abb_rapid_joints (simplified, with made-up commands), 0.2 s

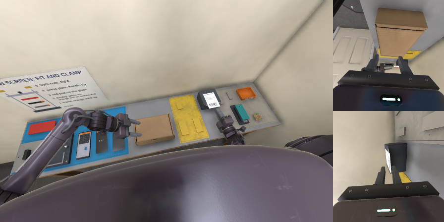R joints -22 43 -30 76 41 21 -37, 429 -400 86, 99 2 -17, -17 0 -99, 18. L joints 13 43 -34 102 -68 -9 20, 382 81 159, 0 -67 -75, 100 -1 1, 56. Torso joints 925. Base. Head -11 61. Camera 117 -14 795, 47 -9 -88, -20 -98 0
T_ROB_R: MoveAbsJ [-22.3,42.8,-30.2,75.6,40.6,21.0,-37.4], v10, fine, tool0;
T_ROB_R: g_MoveTo 18.1;
T_ROB_L: MoveAbsJ [13.0,42.7,-33.5,102.0,-67.6,-9.5,19.9], v10, fine, tool0;
T_ROB_L: g_MoveTo 55.8;
Set_torso [925.3];
Set_base [0.0,0.0,0.0];
Set_head [-11.4,61.3];

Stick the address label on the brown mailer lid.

T_ROB_R: MoveAbsJ [-18.6,41.7,-30.7,73.1,38.4,20.8,-37.8], v150, fine, tool0;
T_ROB_R: g_MoveTo 22.2;
Set_base [-0.1,0.1,0.0];
Set_head [-11.4,61.2];
